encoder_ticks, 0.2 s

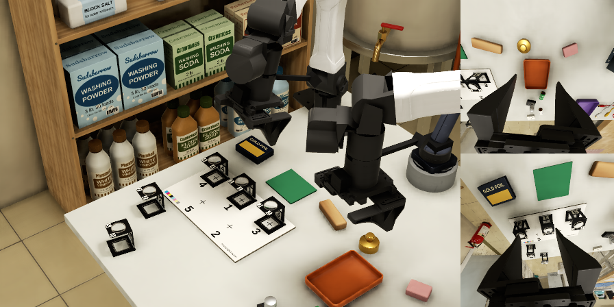R joints 29 1 101 64 95 19, 317 -157 130, 25 4 -97, -16 99 -1, 66. L joints 34 4 97 79 93 33, 261 143 136, 3 4 -100, 3 100 4, 75. Camera 929 887 1057, -36 -69 -63, -88 47 -1
2383,2055,3200,2779,3133,2267,66,2440,2093,3149,2947,3103,2420,75

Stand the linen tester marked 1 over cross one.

done
